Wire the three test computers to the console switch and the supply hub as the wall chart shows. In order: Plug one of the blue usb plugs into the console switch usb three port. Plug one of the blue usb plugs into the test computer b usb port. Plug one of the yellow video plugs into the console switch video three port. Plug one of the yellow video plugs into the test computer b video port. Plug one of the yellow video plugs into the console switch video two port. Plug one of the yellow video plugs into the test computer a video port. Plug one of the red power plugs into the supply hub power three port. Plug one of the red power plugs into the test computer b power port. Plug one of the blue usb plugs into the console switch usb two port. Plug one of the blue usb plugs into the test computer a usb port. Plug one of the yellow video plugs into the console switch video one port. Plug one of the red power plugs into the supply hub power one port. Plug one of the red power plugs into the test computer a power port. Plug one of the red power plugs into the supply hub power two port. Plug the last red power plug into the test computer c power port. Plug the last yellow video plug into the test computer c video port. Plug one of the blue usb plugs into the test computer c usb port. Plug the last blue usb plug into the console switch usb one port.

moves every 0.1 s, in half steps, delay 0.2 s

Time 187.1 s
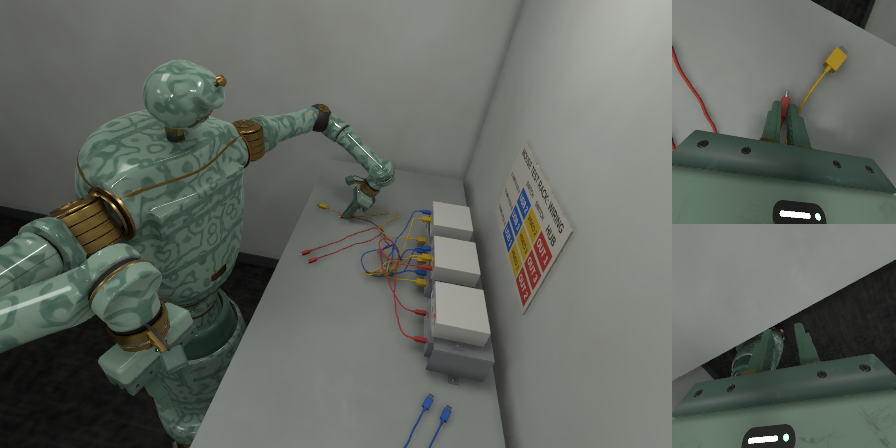C537 R450638318514599490454498411030e374604309 L524693517451587500501501600009e495617553

L516418471500440503500
L524422464499426501500
L528432463499422501500
L532440461499420501500
L534448460499418501500
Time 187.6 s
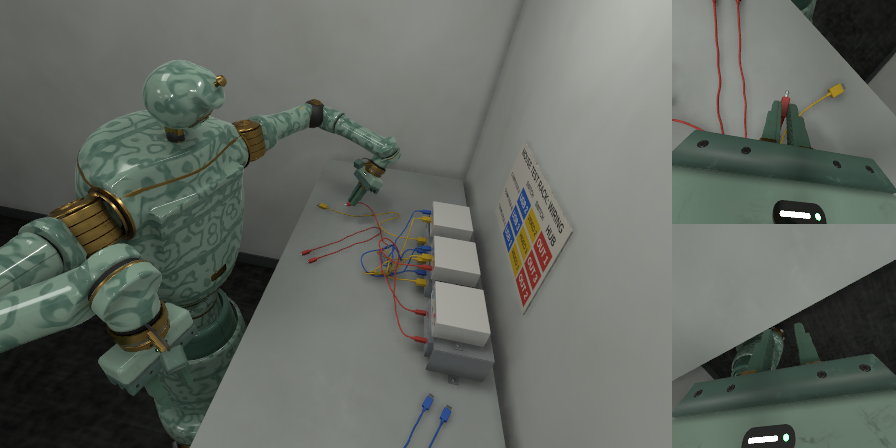C537 R450638318514599490454498411030e374604309 L529673510457587475452501587009e489616557

L537456457499418501500
L539462457497418500500
L545472457497418500500
L546480456499418499500
L549488456500418500500
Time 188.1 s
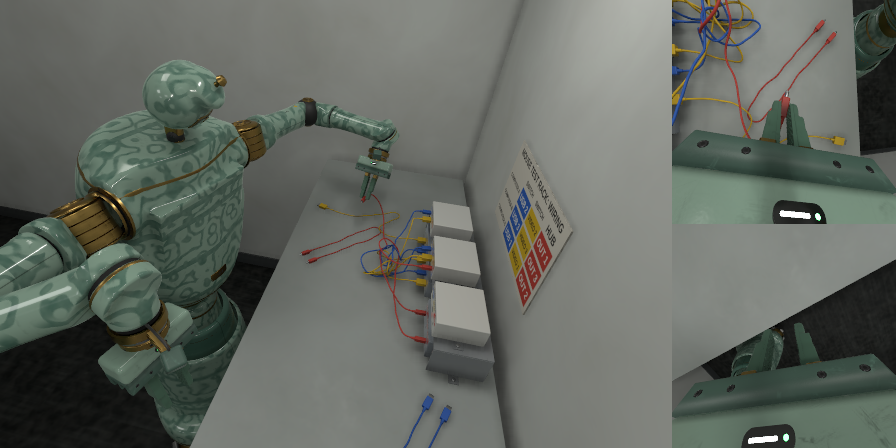C537 R450638318514599490454498411030e374604309 L539662499485586451405501531009e484616560

L549494456500418500500
L551498458499418499500
L551502458500418497500
L552504459500418497500
L552506459500418497500
